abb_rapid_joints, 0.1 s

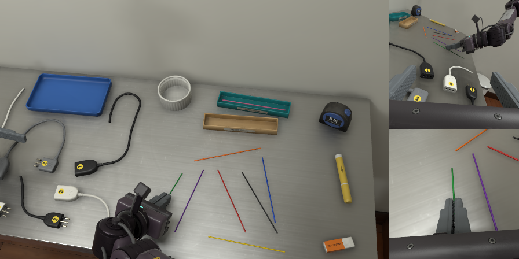R joints 54 77 -103 135 17 -72 -90, 435 -267 15, 72 -23 -65, -31 -95 0, 1. L joints 40 63 -57 101 -36 50 -121, 449 94 117, -5 -99 -13, -95 1 31, 110. Torso joints 653. Camera 63 -484 916, 53 17 -83, 18 -98 -8
T_ROB_R: MoveAbsJ [54.3,76.5,-102.5,135.3,17.2,-71.6,-89.9], vmax, fine, tool0;
T_ROB_R: g_MoveTo 1.3;
T_ROB_L: MoveAbsJ [39.9,62.7,-56.6,101.1,-36.4,49.7,-121.4], vmax, fine, tool0;
T_ROB_L: g_MoveTo 110.0;
Set_torso [652.9];

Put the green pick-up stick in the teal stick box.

T_ROB_R: MoveAbsJ [53.6,76.7,-101.2,135.5,15.7,-71.8,-89.0], vmax, fine, tool0;
T_ROB_R: g_MoveTo 0.0;
